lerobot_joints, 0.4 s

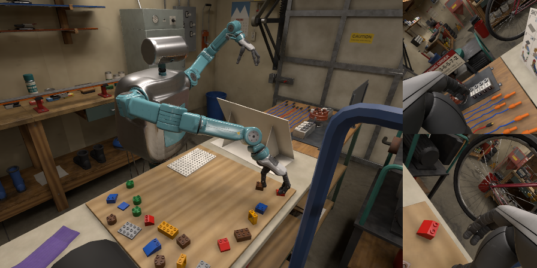R joints 106 22 -116 59 82 -46 46, 704 -196 86, 0 0 -100, 100 0 0, 44, tips 15 17 125, 24 76 126, 6 77 125. L joints 41 107 12 99 108 -94 12, 347 478 407, 0 0 -100, -100 0 0, 96, tips 15 12 123, 21 -106 124, 4 -106 125. Torso joints 297. Base. Camera 795 -937 657, -42 79 -45, 88 48 1
{"right_j1.pos": 105.9, "right_j2.pos": 22.4, "right_j3.pos": -116.0, "right_j4.pos": 58.7, "right_j5.pos": 82.3, "right_j6.pos": -45.8, "right_j7.pos": 46.0, "right_grip.pos": 46, "right_thumb_x.pos": 15.2, "right_thumb_y.pos": 17.1, "right_thumb_z.pos": 124.6, "right_index_x.pos": 23.7, "right_index_y.pos": 76.5, "right_index_z.pos": 125.8, "right_middle_x.pos": 6.1, "right_middle_y.pos": 76.6, "right_middle_z.pos": 125.3, "left_j1.pos": 40.8, "left_j2.pos": 107.4, "left_j3.pos": 11.6, "left_j4.pos": 99.4, "left_j5.pos": 108.4, "left_j6.pos": -94.0, "left_j7.pos": 12.5, "left_grip.pos": 100, "left_thumb_x.pos": 15.1, "left_thumb_y.pos": 12.0, "left_thumb_z.pos": 123.1, "left_index_x.pos": 21.2, "left_index_y.pos": -105.7, "left_index_z.pos": 124.2, "left_middle_x.pos": 4.1, "left_middle_y.pos": -106.2, "left_middle_z.pos": 125.3, "t1.pos": 297.4, "forward.pos": 0.0, "left.pos": 0.0, "turn_left.pos": 0.0}

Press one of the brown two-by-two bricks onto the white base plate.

{"right_j1.pos": 110.8, "right_j2.pos": 24.7, "right_j3.pos": -118.2, "right_j4.pos": 71.0, "right_j5.pos": 81.4, "right_j6.pos": -44.5, "right_j7.pos": 48.1, "right_grip.pos": 46, "right_thumb_x.pos": 15.3, "right_thumb_y.pos": 16.9, "right_thumb_z.pos": 124.6, "right_index_x.pos": 23.7, "right_index_y.pos": 76.5, "right_index_z.pos": 125.7, "right_middle_x.pos": 6.1, "right_middle_y.pos": 76.5, "right_middle_z.pos": 126.0, "left_j1.pos": 40.7, "left_j2.pos": 107.6, "left_j3.pos": 11.7, "left_j4.pos": 99.3, "left_j5.pos": 108.6, "left_j6.pos": -94.0, "left_j7.pos": 12.4, "left_grip.pos": 100, "left_thumb_x.pos": 15.1, "left_thumb_y.pos": 12.0, "left_thumb_z.pos": 123.1, "left_index_x.pos": 21.2, "left_index_y.pos": -105.6, "left_index_z.pos": 124.2, "left_middle_x.pos": 4.1, "left_middle_y.pos": -106.2, "left_middle_z.pos": 125.3, "t1.pos": 296.8, "forward.pos": 0.0, "left.pos": 0.0, "turn_left.pos": 0.0}
